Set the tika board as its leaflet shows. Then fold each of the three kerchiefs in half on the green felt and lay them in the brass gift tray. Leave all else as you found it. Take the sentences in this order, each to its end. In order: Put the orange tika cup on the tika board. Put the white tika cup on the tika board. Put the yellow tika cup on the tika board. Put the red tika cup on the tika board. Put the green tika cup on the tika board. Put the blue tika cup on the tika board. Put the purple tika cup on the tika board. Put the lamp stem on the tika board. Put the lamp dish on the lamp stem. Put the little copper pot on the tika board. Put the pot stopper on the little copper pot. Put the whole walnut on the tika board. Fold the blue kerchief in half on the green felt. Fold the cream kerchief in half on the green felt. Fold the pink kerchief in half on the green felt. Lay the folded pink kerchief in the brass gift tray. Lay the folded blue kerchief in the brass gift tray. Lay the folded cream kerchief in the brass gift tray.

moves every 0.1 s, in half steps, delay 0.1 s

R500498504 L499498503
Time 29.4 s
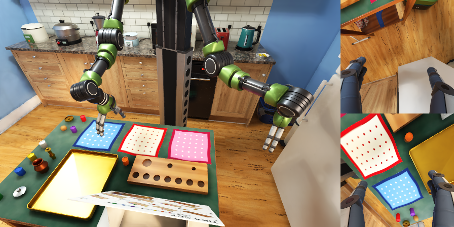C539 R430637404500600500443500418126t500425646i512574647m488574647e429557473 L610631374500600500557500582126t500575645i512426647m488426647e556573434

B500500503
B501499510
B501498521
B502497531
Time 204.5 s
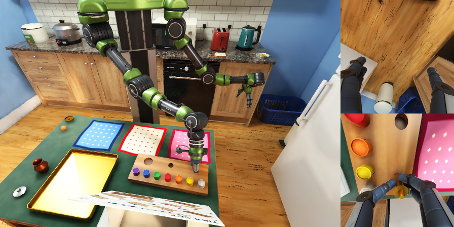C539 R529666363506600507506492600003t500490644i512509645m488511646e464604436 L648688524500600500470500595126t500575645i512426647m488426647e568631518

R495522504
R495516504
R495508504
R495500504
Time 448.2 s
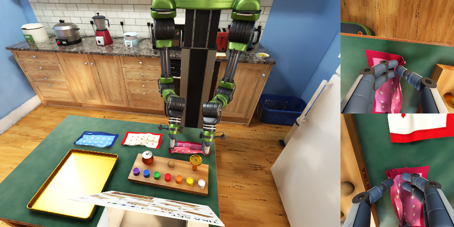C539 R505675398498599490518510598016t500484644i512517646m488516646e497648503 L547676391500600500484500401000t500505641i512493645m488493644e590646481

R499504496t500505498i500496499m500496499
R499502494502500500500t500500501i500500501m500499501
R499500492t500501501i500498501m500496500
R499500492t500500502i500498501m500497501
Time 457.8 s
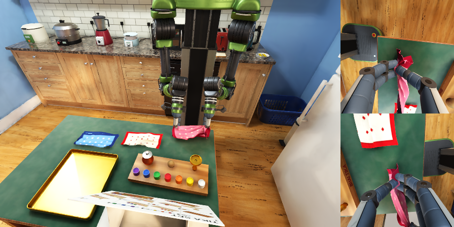C539 R510658422499600500518500598000t500494646i512504646m488503648e497649510 L552658421500600500484500401000t500505641i512493645m488493644e597649497

L500508500
hold
hold
hold
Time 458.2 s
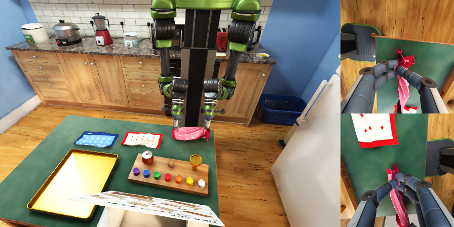C539 R510660422499600500518500598000t500494646i512504646m488503648e497649511 L552660421500600500484500401000t500505641i512493645m488493644e598649498

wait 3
R498500502
hold
hold
R498500498 L500500498
R499500496 L501500492
R499502492 L500502486
R498506488 L501502480
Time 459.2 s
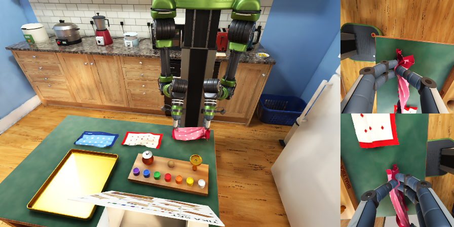C539 R510661422499600500518500598000t500494646i512504646m488503648e497649511 L552661420500600500484500401000t500505641i512493645m488493644e598649497

R497508484 L498504474
R495510483 L497506468
R495510481 L496506466
R497512480 L496508466
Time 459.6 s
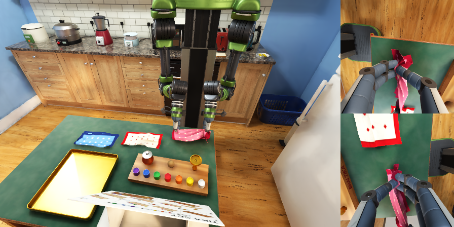C539 R509662419499600500518500598000t500494646i512504646m488503648e497649510 L551661416500600500484500401000t500505641i512493645m488493644e596649495

R497512480 L496508466
R497514482 L496510466
R497514482 L496510466
R497514482 L497512468
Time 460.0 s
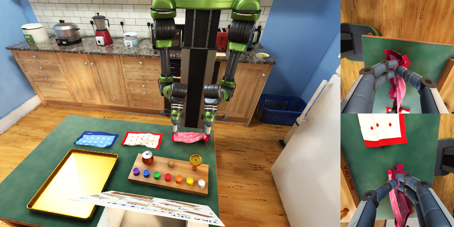C539 R509664416499600500518500598000t500494646i512504646m488503648e497649508 L550663410500600500484500401000t500505641i512493645m488493644e594648491

R497514482 L495514468
R497516482 L495514468
R499516482 L495516470
R499516484 L495516470
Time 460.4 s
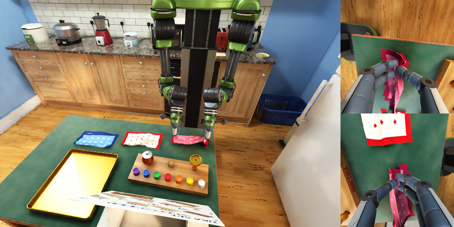C539 R508666413499600500518500598000t500494646i512504646m488503648e497648506 L550665405500600500484500401000t500505641i512493645m488493644e593648488

R497514484 L495518470
R497516484 L495518470
R497516482 L495520470
R497516484 L495520470
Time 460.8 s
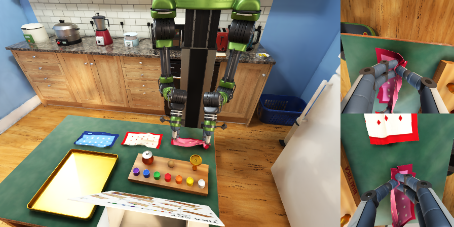C539 R508669410499600500518500598000t500494646i512504646m488503648e497648505 L549668400500600501484500401000t500505641i512493645m488493644e591647485

R497516484 L495520470
R497516484 L495520472
R499516484 L495520472
R499516484 L494520475
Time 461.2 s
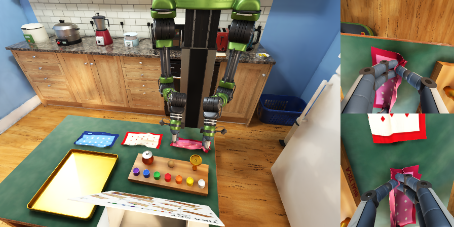C539 R507672407499600500518500598000t500494646i512504646m488503648e497648503 L548672395500600500484500401000t500505641i512493645m488493644e590646482

R500516486 L494518475
R498514488 L494518479
R499510492 L495514485
R499508494 L498510490
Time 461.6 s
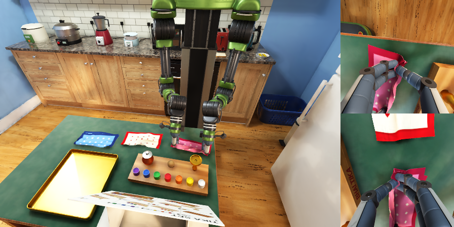C539 R507675404499600500518500598000t500494646i512504646m488503648e497647502 L547675391500600500484500401000t500505641i512493645m488493644e589646480

R500504498 L499504494
Lt500483490
L500500500
hold
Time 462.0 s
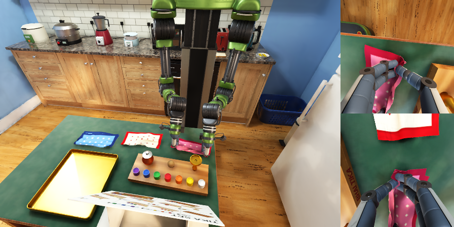C539 R507676403499600500518500598000t500494646i512504646m488503648e497647502 L546676389500600500484500401000t500505641i512493645m488493644e589645479

hold
R500500498498500500500t500525484i500482490m500479488 L500498498498500500500t500485492i500514493m500514494
R499500492496500501500t500515492i500490495m500489494 L499498494496500501500t500495498i500505498m500505498
R496500490494500501500t500495498i500506499m500507498 L499498492494500501500t500508503i500495501m500495501
R496498489494500501500t500497500i500503500m500505499 L498498490494500501500t500512504i500492502m500491502
